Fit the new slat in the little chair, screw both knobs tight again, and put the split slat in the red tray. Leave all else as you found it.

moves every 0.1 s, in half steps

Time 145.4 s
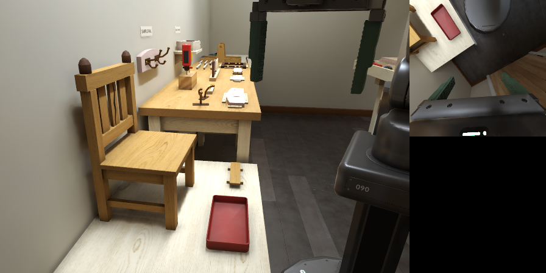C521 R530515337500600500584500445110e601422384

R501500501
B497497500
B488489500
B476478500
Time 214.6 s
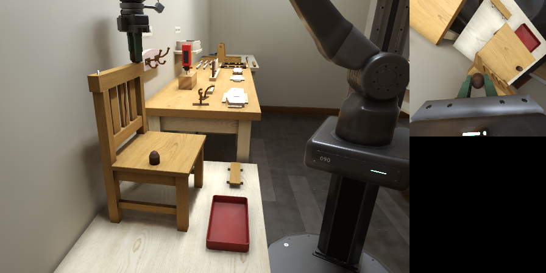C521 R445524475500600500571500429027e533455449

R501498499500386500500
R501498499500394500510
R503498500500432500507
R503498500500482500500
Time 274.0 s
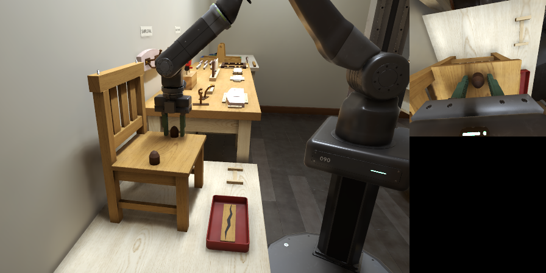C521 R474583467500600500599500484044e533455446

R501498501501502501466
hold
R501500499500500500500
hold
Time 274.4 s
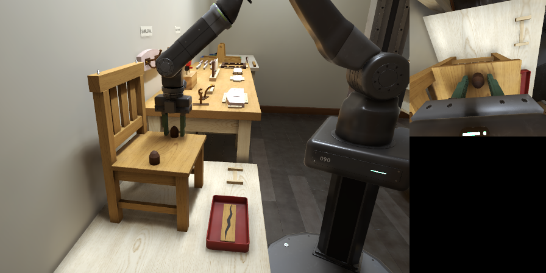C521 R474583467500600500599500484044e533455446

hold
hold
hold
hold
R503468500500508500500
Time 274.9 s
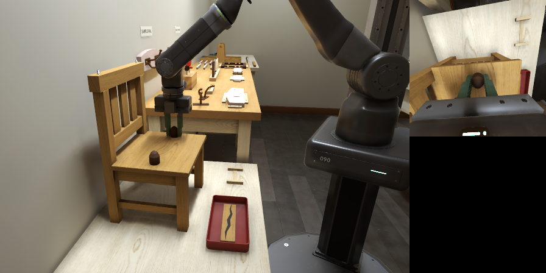C521 R474583467500600500599500484026e533455446

R500434500500516500500
R492406503500518500500
R485396505500518500500
R478390507500518500500
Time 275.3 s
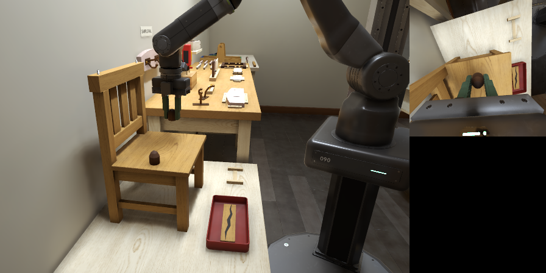C521 R472566468500600500596500472026e540448446

R475390507500518500500
R474392509500516500500
R474392509500516500500
R472392507500516500500
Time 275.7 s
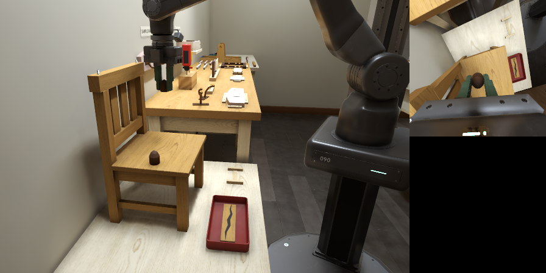C521 R466543469500600500592500460026e546443446

R468394509500516500500
R461398511500516500500
R451406516500518500500
R435434519500518500500
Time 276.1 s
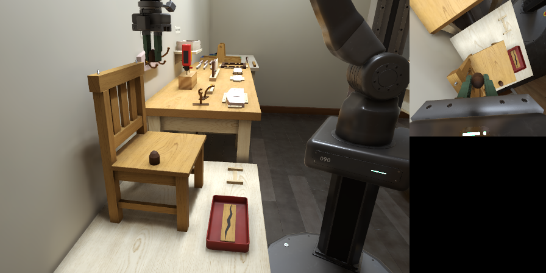C521 R459523471500600500587500450026e545444447

R423468523500516500500
R442506517500510500500
R471526509
R492522500500502503500
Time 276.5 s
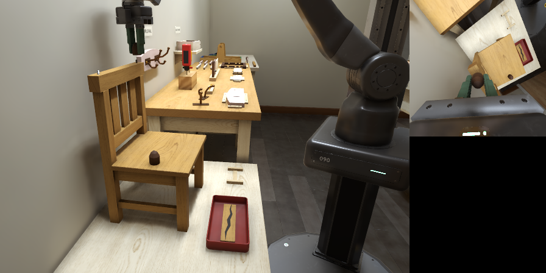C521 R446520475500600500582500442026e534454449

R497510500
R500504500500500500500
hold
R503500500
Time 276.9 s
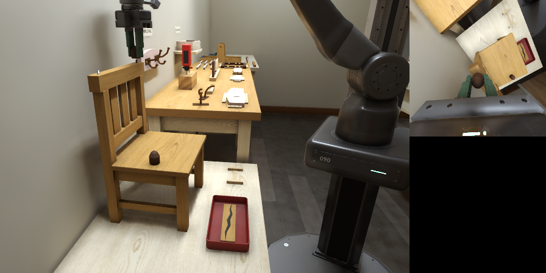C521 R445521476500600500581500442026e534455449

hold
hold
hold
R501502499500484500500
R501504499500470500500
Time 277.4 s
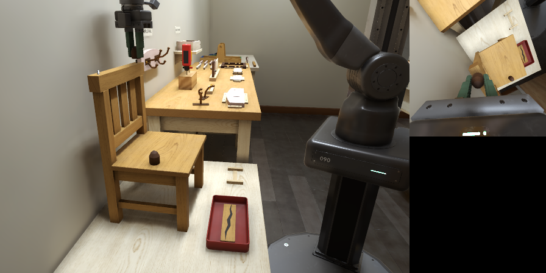C521 R445522475500600500586500448026e534455449

R501504499500464500500
R504504498500462500500
R504506498500462500500
R503506500500462500500
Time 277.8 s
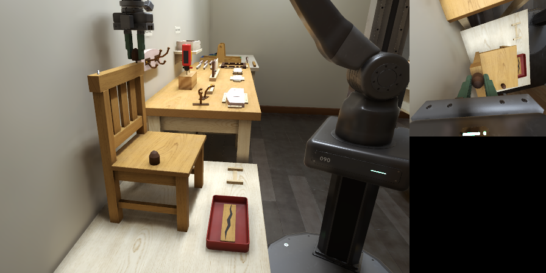C521 R445523475500600500595500470026e534455449

R501504499500462500500
R503504500500464500500
R503502500499478501500
hold
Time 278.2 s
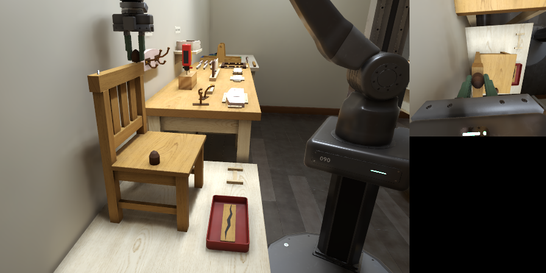C521 R445524475500600500600500493026e533455449

hold
R501500499500544500500
R501500499500590500500
R501500499500612500500
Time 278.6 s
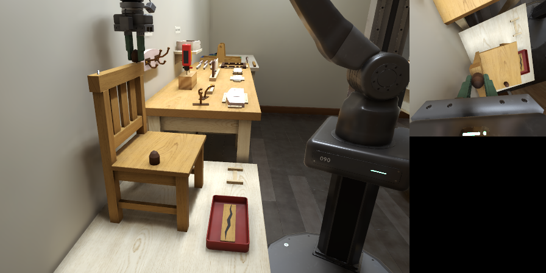C521 R445524475500600500588500453026e533455449

R501500499500614500500
R503500500500614500500
R503500500500614500500
R503500500500614500500
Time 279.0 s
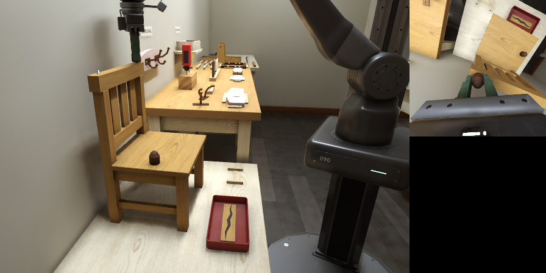C521 R445524475500600500524500403026e534455449

R503500500500614500500
R501500499500614500500
R501500499500614500500
R501500499500614500500
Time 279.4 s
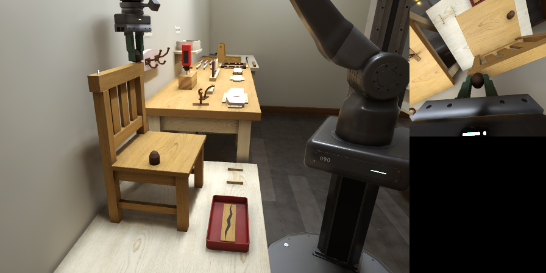C521 R445524475500600500444500417026e533455449

R503500500500614500500
R503500500499614501500
R503500500499616501500
R501500499500616500500
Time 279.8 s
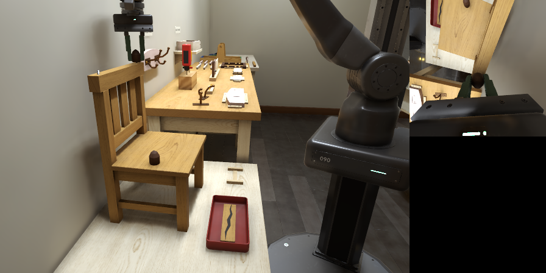C521 R445524476500600500401500486026e534455449

R501500499500606500510
R501500499499566501507
R501500499499516501500
R501500499500458500500
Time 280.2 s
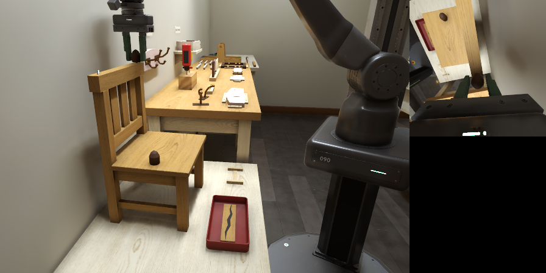C521 R445524475500600500403500524036e533455449

R503498500500412500500
R503498500500390500500
R503498500500386500500
R503498500500386500500
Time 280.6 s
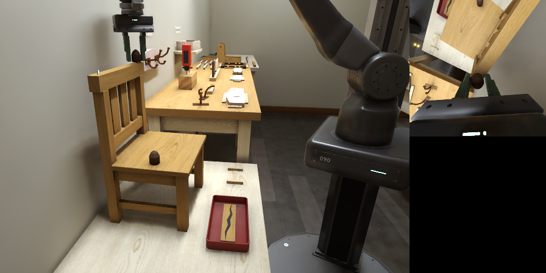C521 R445524475500600500417500445033e533455449

R503498500500386500500
R503498500500386500500
R503498500500386500500
R503498500500386500500
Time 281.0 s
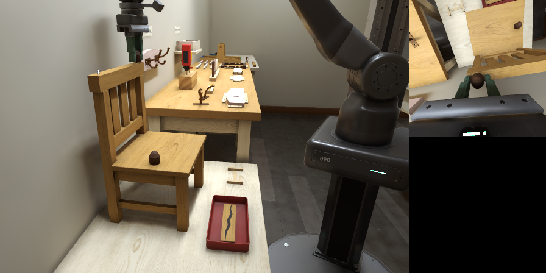C521 R445524475500600500485500401033e533455449

R503498500500386500500
R503498500500386500500
R503498500500386500500
R503498500500386500500
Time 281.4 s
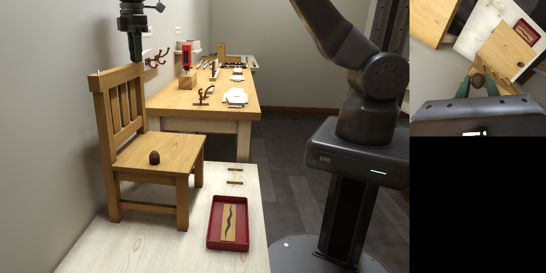C521 R445524475500600500555500416033e533455449

R503498500500386500500
R501498499500386500500
R501498499499394501485
R503498500499434501500
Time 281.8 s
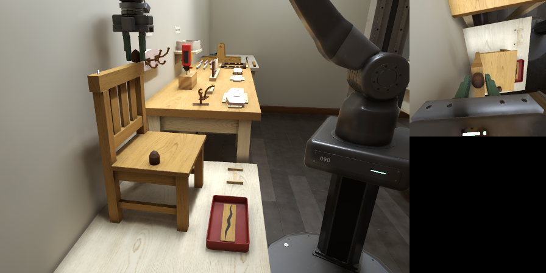C521 R445524475500600500599500489033e533455449

R504498501500484500500
R503498500500542500500
R503498500500588500500
R503498500500610500500
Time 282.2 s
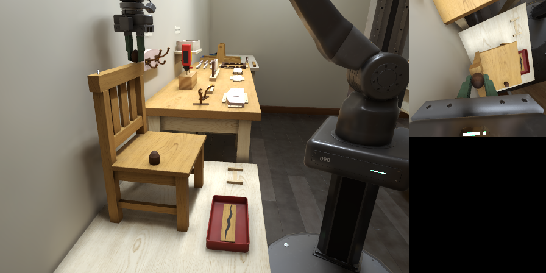C521 R445524475500600500588500453027e534455449

R503498500500614500500
R503498500500614500500
R503498500500614500500
R503498500500614500500
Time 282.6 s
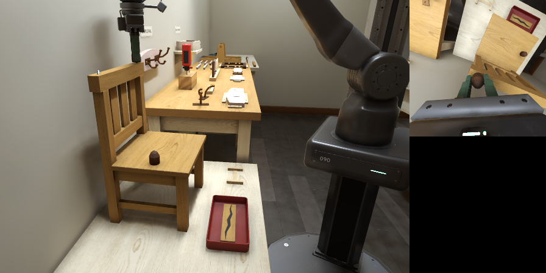C521 R445524475500600500524500403027e534455449

R503498500500614500500
R504498498500614500500
R504498498500614500500
R504498498499614499500
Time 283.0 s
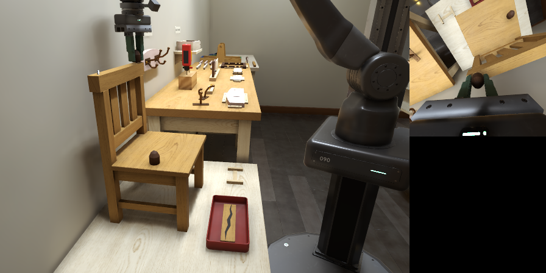C521 R445524476500600500444500417027e534454449

R504498498500614500500
R504498498500614500500
R504498498500614500500
R503498497500614500500
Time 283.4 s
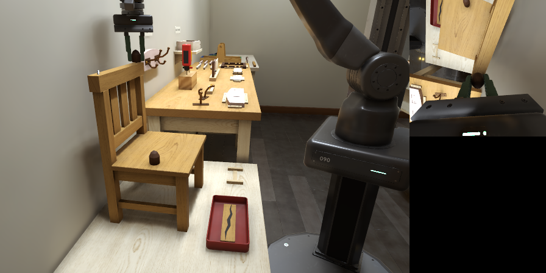C521 R445524476500600501401500486027e534455449

R503498497500606500510
R503498497500568500507
R501498499499516501500
R501500499499456501500
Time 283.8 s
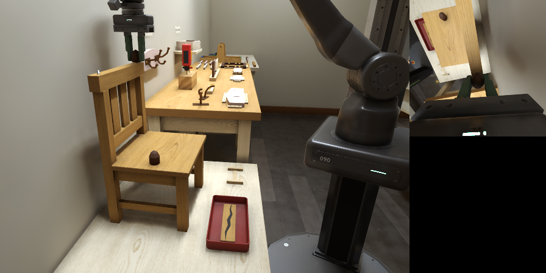C521 R445524476500600500403500524027e534455449

R501500499500412500500
R503498500500392500500
R503498500500388500500
R503498500500386500500
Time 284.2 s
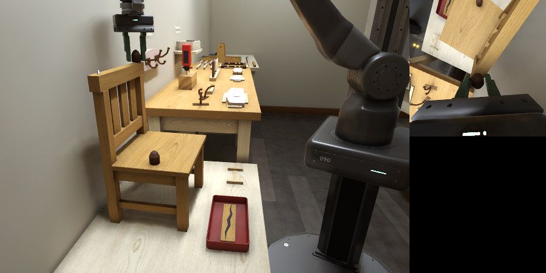C521 R445524475500600500416500445034e534455449

R503498500500386500500
R503498500500386500500
R503498500500386500500
R503498500500386500500
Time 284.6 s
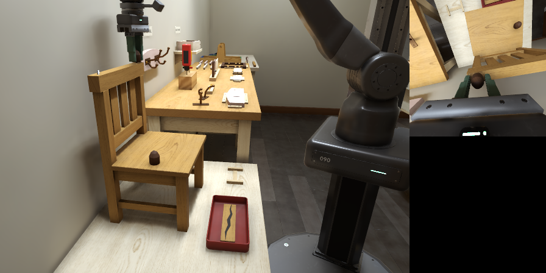C521 R445524475500600500485500401034e533455449

R503498500500386500500
R503498500501386501500
R503500500501386501500
R503498500500386500500
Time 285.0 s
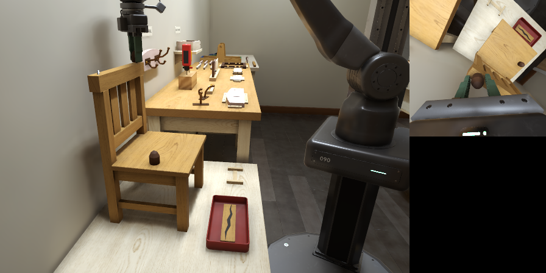C521 R445524475500600500563500422034e534455449

R501498499500386500500
R501498499500386500500
R503498500500394500485
R503498500500432500500
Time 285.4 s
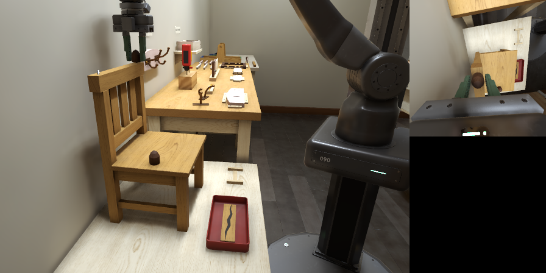C521 R445524475500600500598500482034e533455449

hold
hold
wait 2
R503498500500502500490
hold
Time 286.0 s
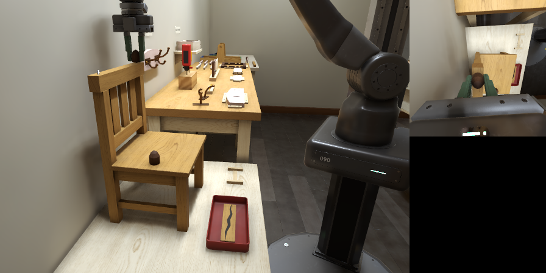C521 R445524475500600500600500493026e533455449

hold
hold
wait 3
R504498498501544501500
R504498498501590501500
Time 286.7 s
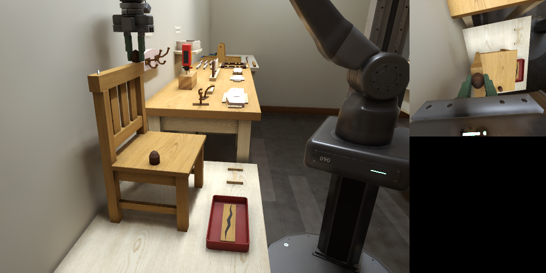C521 R445524475500600500598500481026e534455449

R504498498500612500500
R506498500500614500500
R506498500500614500500
R504498498500614500500
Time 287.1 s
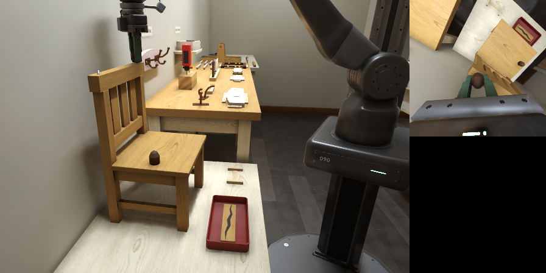C521 R445524475500600500544500410026e534455449

R504498498500616500500
R504498498500616500500
R504498498500616500500
R504498498500614500500
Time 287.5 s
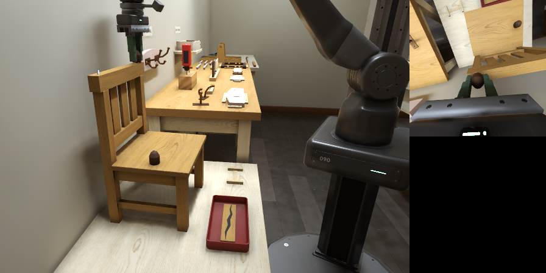C521 R445524476500600500463500407026e534455449

R504498498500614500500
R504498498500616500500
R504498498500616500500
R504498498500614500500
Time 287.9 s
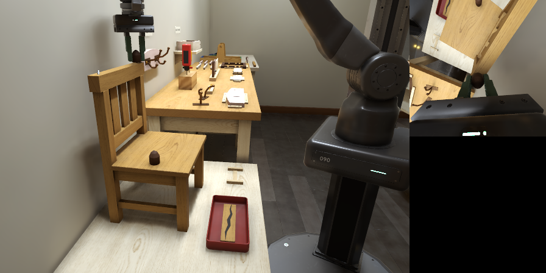C521 R445524476500600500406500465026e534455449

R504498498500614500500
R504498498500608500510
R504498498500568500507
R503498497500518500500
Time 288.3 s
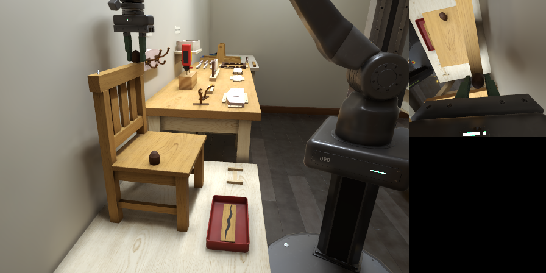C521 R445524475500600500403500525036e534454449

R503498497500458500500
R503500500500412500500
R501500501500392500500
R501498501500388500500
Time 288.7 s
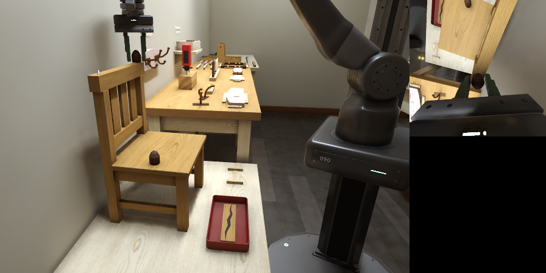C521 R445524475500600500407500464033e534455449

R503498500500386500500
R503498500500386500500
R503498500500386500500
R503498500500386500500
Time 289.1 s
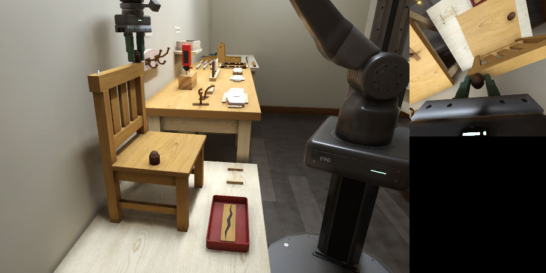C521 R445524475500600500464500407033e534455449

R503498500500386500500
R503498500500386500500
R503500500500386500500
R503500500500386500500
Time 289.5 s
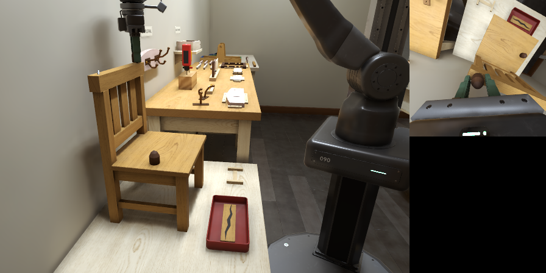C521 R445524475500600500536500407033e534455449

R503498500500386500500
R501498499500386500500
R501498499500386500500
R503498500500394500485
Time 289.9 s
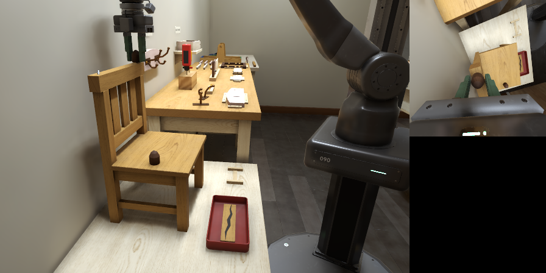C521 R445524475500600500596500473033e533455449

R503498500499432501500
R503498500499482501500
R503498500500542500500
R503498500500588500500
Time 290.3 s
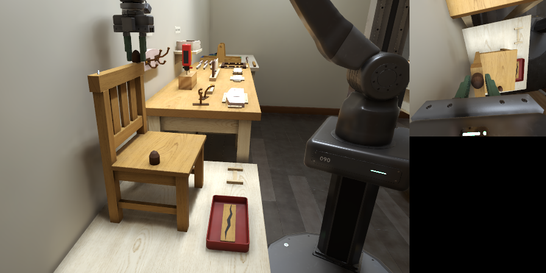C521 R445524475500600500596500471033e534455449

R503498500500610500500
R503498500500614500500
R503498500500614500500
R504498498500614500500
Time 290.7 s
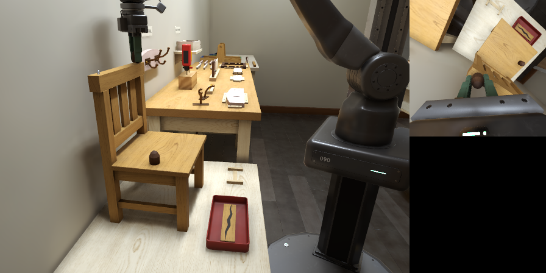C521 R445524475500600500553500415027e534455449

R504498498500614500500
R504498498500614500500
R504498498500614500500
R504498498500614500500
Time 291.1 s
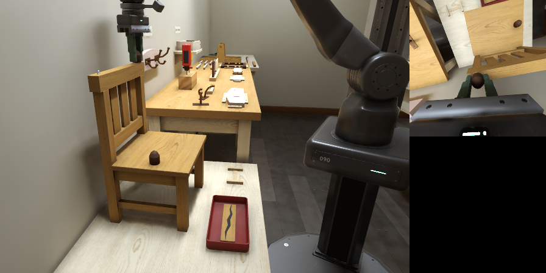C521 R445524476500600500462500407027e534454449

R504498498500614500500
R504498498500614500500
R503498497499614499500
R503498497499614499500
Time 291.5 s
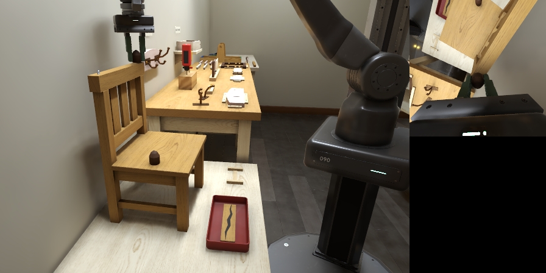C521 R445525476500600500410500456027e534454449

R503498497500614500500
R503498497500606500510
R503498497500566500507
R503498497500516500500
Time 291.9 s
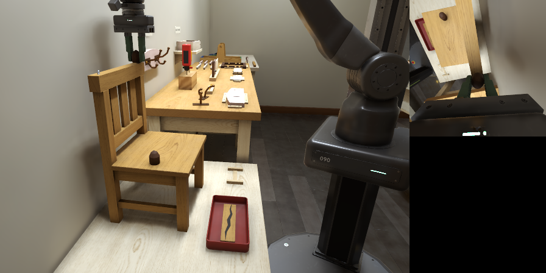C521 R445525476500600500403500525030e534455449

R503498497500458500500
R501498499500412500500
R503500500500392500500
R503500500500386500500
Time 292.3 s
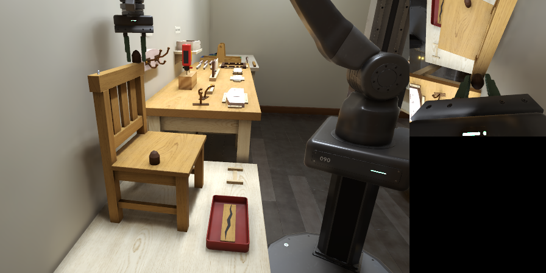C521 R445525475500600500407500464034e534455449

R503498500500386500500
R503498500500386500500
R503498500500386500500
R503498500500386500500
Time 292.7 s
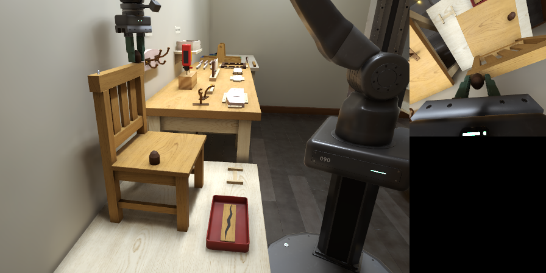C521 R445525475500600500465500406034e534454449

R503498500500386500500
R503498500500386500500
R503498500500386500500
R503498500500386500500
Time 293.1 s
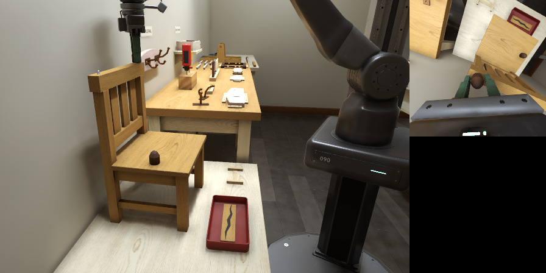C521 R445524475500600500536500407034e534454449

R503498500500386500500
R501498499500386500500
R501498499500386500500
R503500500500394500485
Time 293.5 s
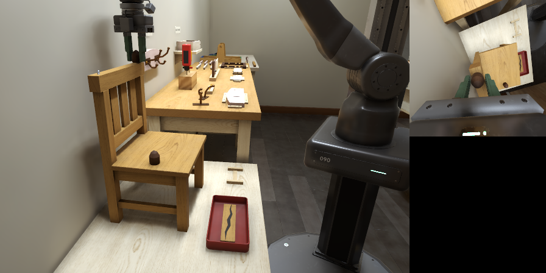C521 R445524475500600500593500464034e533455449

R503498500500434500500
R503498500
hold
hold
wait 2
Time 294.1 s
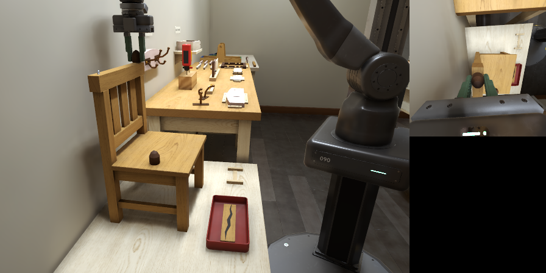C521 R445524475500600500600500493027e533455449

R503500500500544500500
R503500500500590500500
R503500500500612500500
R503498500501614501500
